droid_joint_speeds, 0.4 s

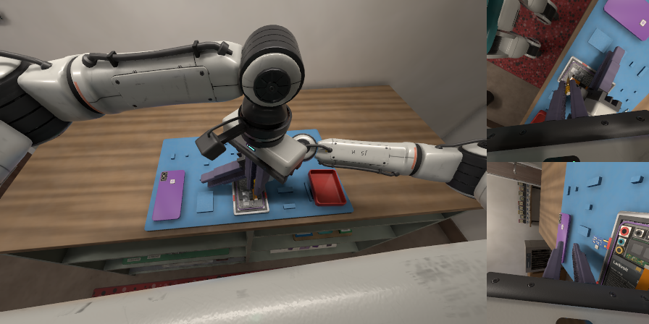R joints 58 43 -87 105 -64 26 -151, 407 51 55, 4 90 -43, -2 -43 -90, 20. L joints 89 2 -83 102 90 -98 -132, 328 -62 140, 0 0 -100, 79 62 0, 10. Torso joints 399. Base. Head -8 54. Camera 142 -10 497, 58 -8 -81, -13 -99 0

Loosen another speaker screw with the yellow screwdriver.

[0.00, 0.00, 0.00, 0.00, 0.00, 0.00, 0.00, 0.85, -0.01, 0.02, 0.01, 0.04, -0.02, -0.01, -0.79, 1.00, 0.002, 0.000, 0.000, 0.000, 0.00, 0.00]
